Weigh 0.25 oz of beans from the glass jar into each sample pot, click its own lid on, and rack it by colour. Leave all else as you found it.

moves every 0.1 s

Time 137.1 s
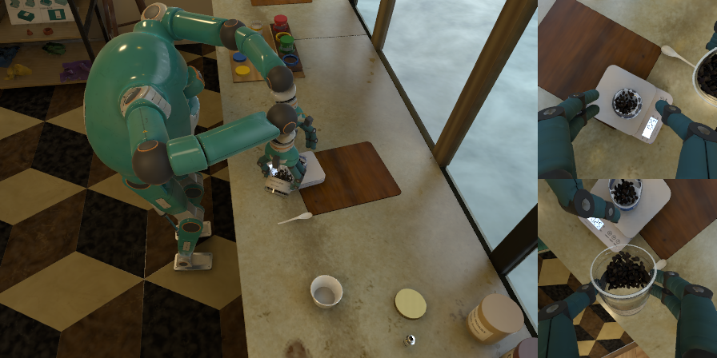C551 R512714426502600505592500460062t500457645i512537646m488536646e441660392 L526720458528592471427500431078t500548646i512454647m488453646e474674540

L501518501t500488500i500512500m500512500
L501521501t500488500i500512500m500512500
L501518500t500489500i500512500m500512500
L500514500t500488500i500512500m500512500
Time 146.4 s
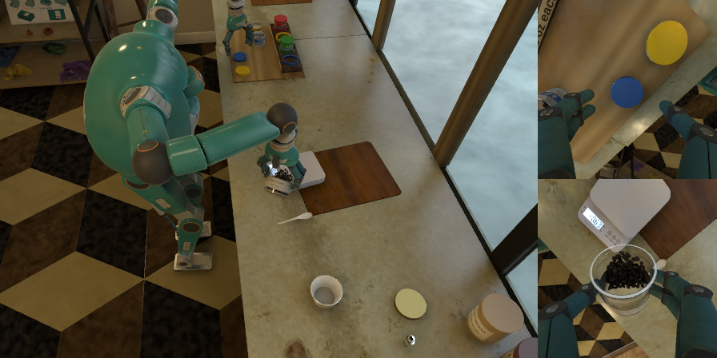C551 R512714426502600505592500460062t500457645i512537646m488536646e441660392 L470732612501600502428502431085t500551645i512449647m488449646e413669659

L501523500499500500500i500512500m500513500
L500519500t500493500i500512500m500513500
L500515500i500512500m500512500
L500511500t500498500i500512500m500512500
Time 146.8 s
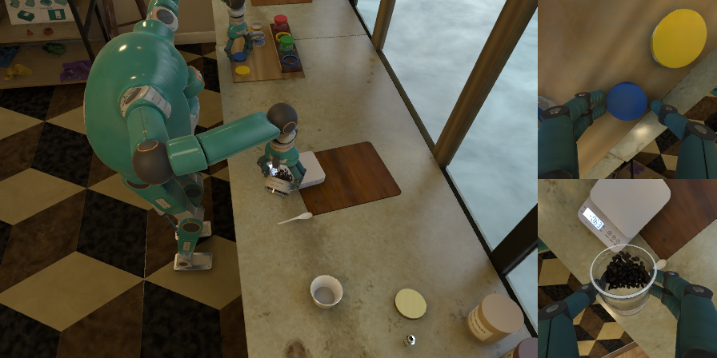C551 R512714426502600505592500460062t500457645i512537646m488536646e441660392 L470740612501600501428501431060t500541645i512464647m488464646e414671659

Lt500493500i500512500m500511500
L500502500t500488500i500505500m500505500
Lt500499500i500501500m500499500
Lt500490498i500507498m500507498
Lt500480496i500516496m500516496
Lt500471492i500522494m500522494
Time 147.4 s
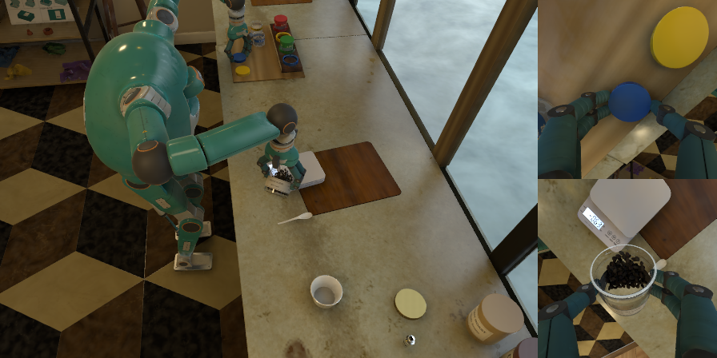C551 R512714426502600505592500460062t500457645i512537646m488536646e441660392 L470741612500600500428500431051t500539645i512470646m488471646e414671660

Lm500519495
Lt500470492i500521494m500520495
hold
hold
L502490502
